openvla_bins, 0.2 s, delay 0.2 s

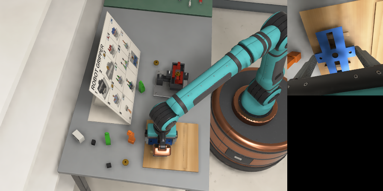R 70 191 1323, -1 52 85, 100 2 0, 100. Camera 2082, 2 -52 -85

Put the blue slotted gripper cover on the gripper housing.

137 90 123 128 131 131 208
